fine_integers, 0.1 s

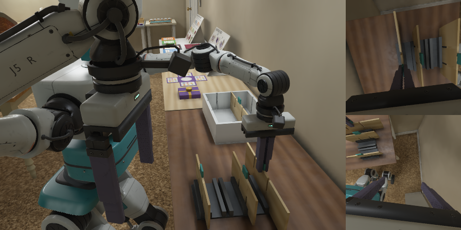R 307 -372 306, 0 0 -100, 0 -100 0, 128. L 550 -20 98, 0 0 -100, -96 -29 0, 5. Base. Camera 460 -678 592, -23 86 -45, 97 23 -5
30673,-37162,30637,-31415,4,0,12800,54984,-2017,9792,-25210,18733,-1,545,0,0,0

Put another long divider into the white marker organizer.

30669,-37160,30639,-31415,4,-1,12800,54983,-2017,10943,-25205,18736,-18,45,2,-3,-1
